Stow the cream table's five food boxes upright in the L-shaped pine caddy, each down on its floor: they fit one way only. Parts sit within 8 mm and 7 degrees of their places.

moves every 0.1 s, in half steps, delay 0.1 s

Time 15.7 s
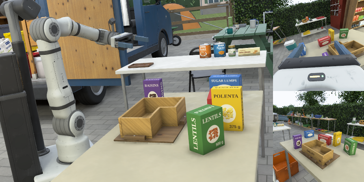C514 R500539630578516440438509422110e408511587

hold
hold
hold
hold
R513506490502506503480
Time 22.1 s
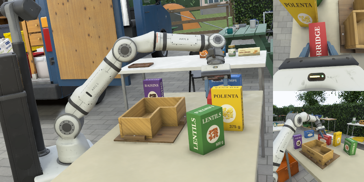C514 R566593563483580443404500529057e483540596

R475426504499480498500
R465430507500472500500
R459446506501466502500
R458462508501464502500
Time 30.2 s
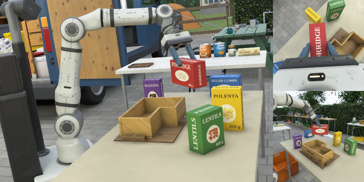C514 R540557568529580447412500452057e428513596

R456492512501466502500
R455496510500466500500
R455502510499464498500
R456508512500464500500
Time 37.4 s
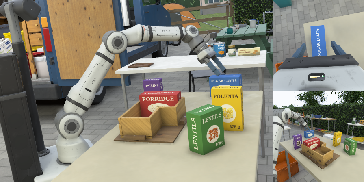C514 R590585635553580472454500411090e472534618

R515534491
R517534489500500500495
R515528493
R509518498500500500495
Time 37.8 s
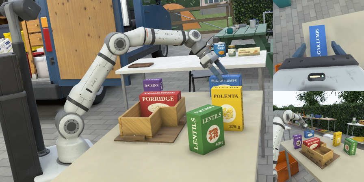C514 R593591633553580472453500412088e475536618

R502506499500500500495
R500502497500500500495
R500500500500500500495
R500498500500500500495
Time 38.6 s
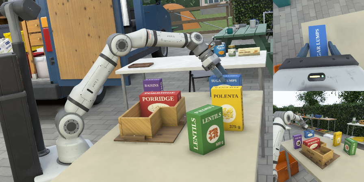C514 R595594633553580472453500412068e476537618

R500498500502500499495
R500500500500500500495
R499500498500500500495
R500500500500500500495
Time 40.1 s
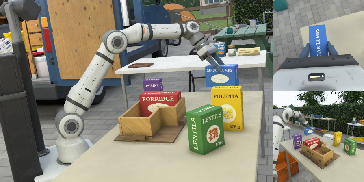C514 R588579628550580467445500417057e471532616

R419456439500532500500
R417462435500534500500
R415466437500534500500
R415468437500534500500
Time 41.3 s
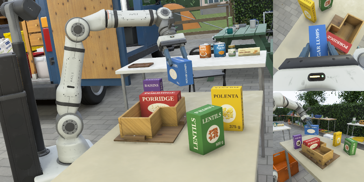C514 R534561587514580442403500477057e435514601

R442488431497536500500
R440490435497534500500
R427490442500532500500
R415492449500530500500
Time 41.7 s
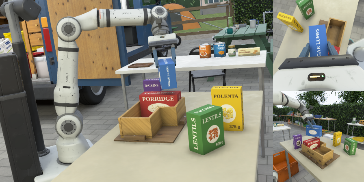C514 R520559572498580440400500503057e428513597

R409496452498530501500
R408500453498530501500
R413506456500530500500
R435514469500522500500
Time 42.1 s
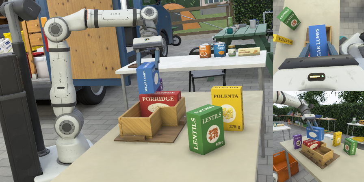C514 R501559561485580442403500526057e417512596

R462518481498512501500
R485512491498506501500
hold
hold
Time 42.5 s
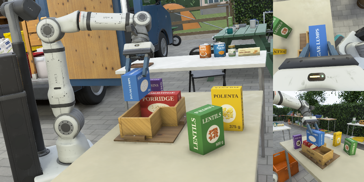C514 R492563556478580444407500537057e412512596

hold
hold
R503498498
R505500496
R505506496497500500504
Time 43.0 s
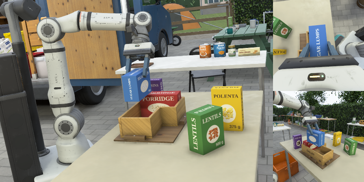C514 R492563556478580444407500537057e412512596

R502510499
R500516503
R500522503
R501528504
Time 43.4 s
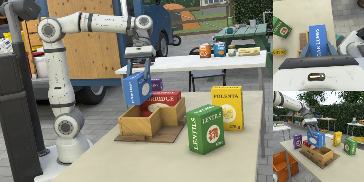C514 R492567556478579443407501537057e413512596

R501534504
R501530504
R500524503
R498530504
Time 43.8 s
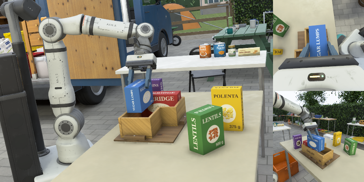C514 R493574556478579443407501537057e414512596

R497542502
R497548502
R495546504
R498538504
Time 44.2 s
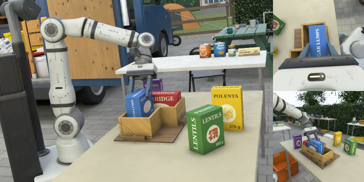C514 R492586557478579443407501537057e416512596

R500526503
R501516502
R498508501
R498502501
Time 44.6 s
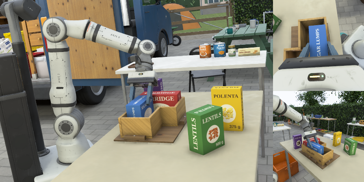C514 R492590557478580443407501536057e417512596

hold
hold
R500504500500500500515
hold
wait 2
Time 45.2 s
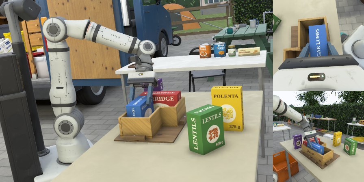C514 R492591557478580443407501536063e418512596

hold
hold
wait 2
R502482509
R506464518
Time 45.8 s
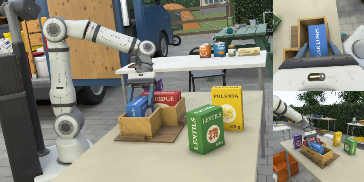C514 R492590557478579443407501537072e417512596

R513450520503500500500
R518444514506502498518
R527452489515508493500
R535466463523512490500
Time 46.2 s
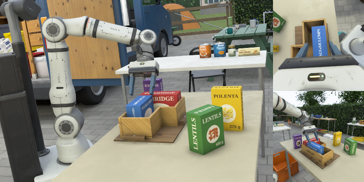C514 R495580560479582447407501538074e417512596

R543478444527514489500
R543482438527514486500
R542486434529514485500
R538490435528514484500
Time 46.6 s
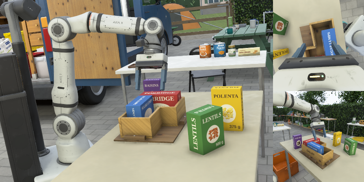C514 R504575548482593467412500548090e424512593

R531492438526516482500
R523492439526516482500
R526492436526516482500
R534494436525514480500
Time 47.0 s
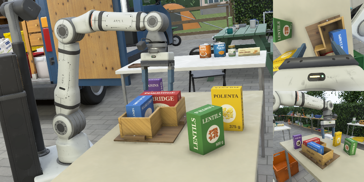C514 R511573534492599489418500558090e433514586

R536496436524514479500
R536496436524514479500
R538498435524514479500
R540498434524514479500
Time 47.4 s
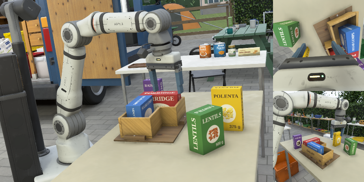C514 R520572519509599511426500567090e443519571

R538498432523514477500
R541500432522514476500
R541502432523514474500
R542506434523514474500
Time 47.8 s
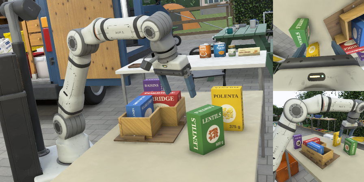C514 R528572506526594524432500574090e448525560

R542510437519514475500
R541514445516512478500
R534522466511508484500
R524528489507506492500
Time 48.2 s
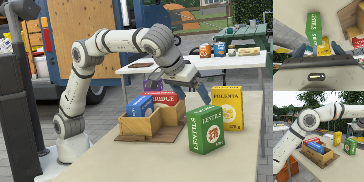C514 R537574493543584533439500579090e453534546

R513516500
R503506500
hold
hold
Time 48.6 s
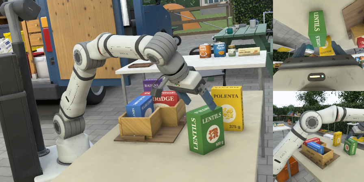C514 R539578492546582534441499581090e454536545

R500500500
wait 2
R505512504500500497500
R513524507
R516532511499500498500
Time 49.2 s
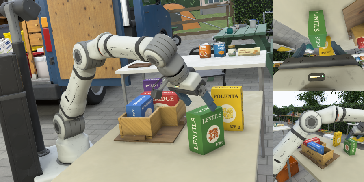C514 R540579493547582534441500581090e454536545

R516536511499500498495
R513528510500500500500
R509518505
R504508502
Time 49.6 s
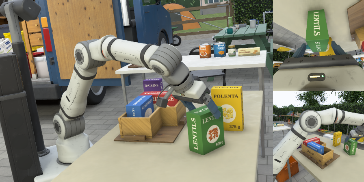C514 R543586495547582534441500581085e455536546

R500502500500500500495
hold
R500498500500500500495
hold
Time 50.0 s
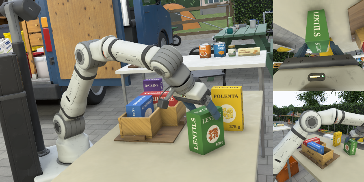C514 R543587495547582534441500581076e455536546

R500500500500500500495
hold
R500500500500500500495
hold
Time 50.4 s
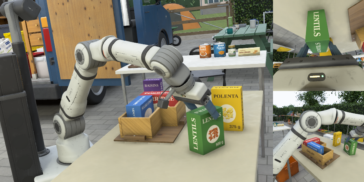C514 R543587495547582534441500581066e455536546

R500500500500500500495
hold
R500500500500500500495
hold
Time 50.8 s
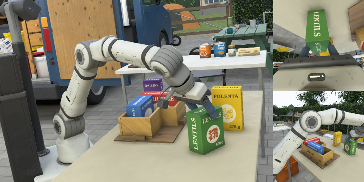C514 R543587495547582534441500581058e455536546

R500500500500500500495
hold
R500500500500500500495
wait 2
R500480500
R500456503
R495428516499506498500
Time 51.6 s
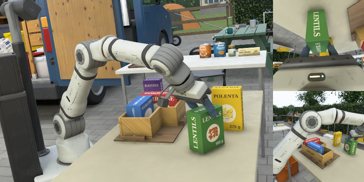C514 R543583495546582534441500581057e455536546

R488410530499514498500
R476412551500524500500
R470426566500532500500
R468440576500534500500
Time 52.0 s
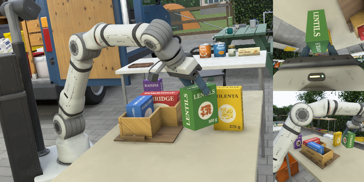C514 R540568503551582527452501588057e450528554

R468450576501534502500
R468460576500536503500
R466464577500536503500
R465468578500536500500
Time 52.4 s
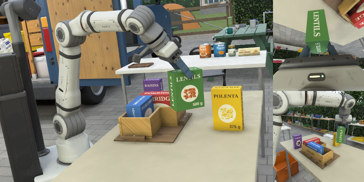C514 R533558520555582512478501598057e435516574

R466472577500536500500
R464476581500536500500
R464478581500534497500
R465484578500532497500
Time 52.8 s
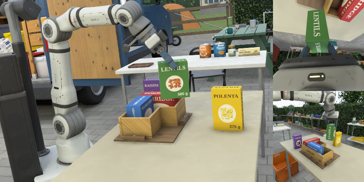C514 R526553537557582496506501600057e419512592

R466488574502532499500
R470496569503530498500
R472504562503526498500
R480514546502518499500
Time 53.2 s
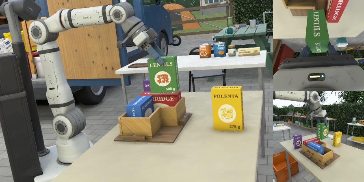C514 R519552553556581483529500596057e403512601

R488520527500512500500
R494514512
hold
hold
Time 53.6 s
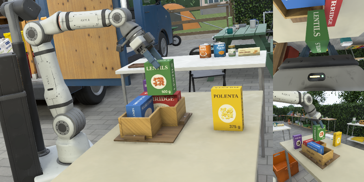C514 R516555558555581479536500593057e397513602

hold
hold
R500506500
R500514500
R500520500
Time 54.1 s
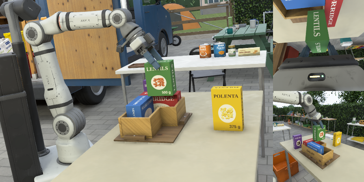C514 R516557558554581479536500593057e397513602

R498522501500502500500
R496530505
R495536509
R495530506
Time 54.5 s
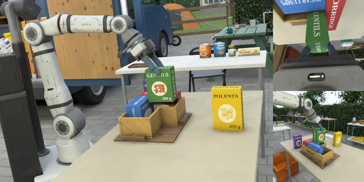C514 R516563559554581479537500593057e397513602

R497524502
R500532500
R500544500
R500550500
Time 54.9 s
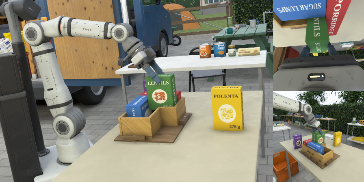C514 R516571559554581479537500593057e396513602

R498548501
R498538501
R498528501
R500518500
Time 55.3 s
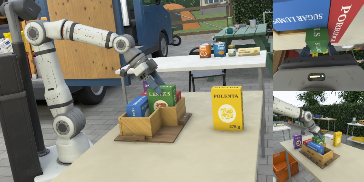C514 R516581560554581479536500593057e398513601

R500510500
hold
R497502500
hold
hold
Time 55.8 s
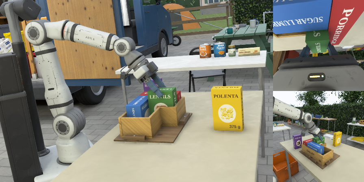C514 R516583560554581479536500593057e399513601

R500504500500500500515
hold
hold
hold
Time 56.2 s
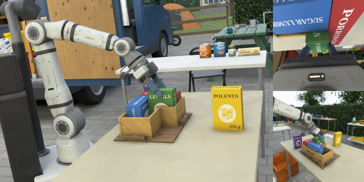C514 R516583560554581479536500593064e399513601

hold
hold
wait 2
R491484502
R484466505
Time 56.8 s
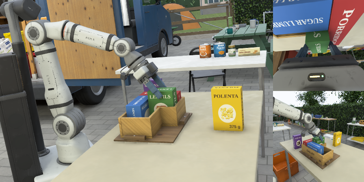C514 R516583560554581479536500593072e399513601

R479450509
R485444507498500501497
R511448491500500503500
R540460474502502503500
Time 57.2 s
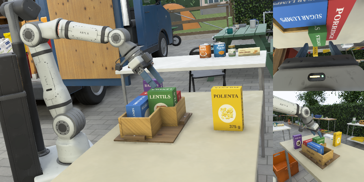C514 R514571560554581478536501593069e395514602

R564470458502502503500
R572470452501504504500
R580478450501504504500
R585486449501502504500
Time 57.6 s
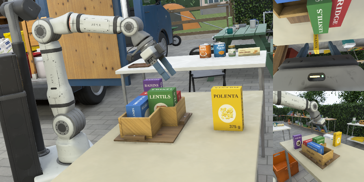C514 R527565552551583478539501592069e407512598

R585492447501502504500
R586496448501504502500
R586502448501504502500
R585506449501502502500
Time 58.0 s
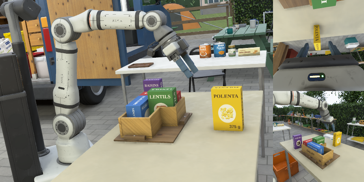C514 R545564541548585478541500591069e429513589

R582516452500502503500
R572522456500502503500
R552528469
R531530484
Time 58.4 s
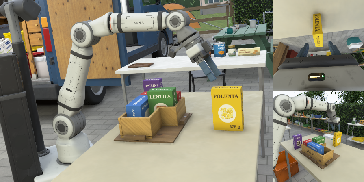C514 R562568531545587478542501591069e448519581

R512518496
R503506498
hold
hold
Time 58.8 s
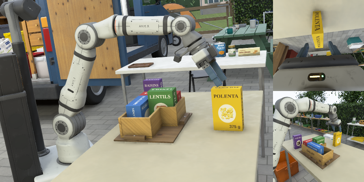C514 R565571529545586478542501591069e453521579

hold
R507516499
R515534496503500500500
R521550491
R521552488500500500495
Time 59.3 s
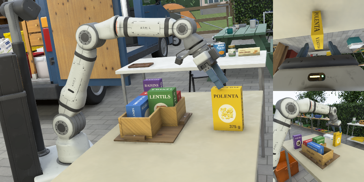C514 R566575529545587479542500591069e454522578

R517540492
R509524495
R503510498
R502504499500502500495
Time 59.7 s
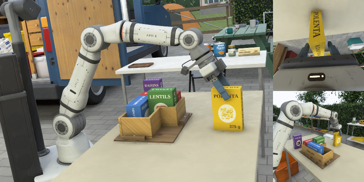C514 R570584527545587479542500591064e458525576

R500500500
R500498500500500500495
hold
R500500500500500500495
